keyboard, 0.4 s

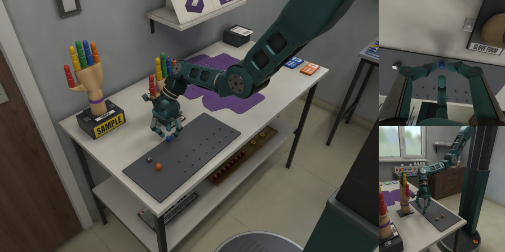R -83 735 804, 0 100 0, 89 0 45, 25, tips 0 -21 152, 18 10 152, -18 11 152. Base. Camera 790, 0 66 75, 100 1 0

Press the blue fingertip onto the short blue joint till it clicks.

> f19
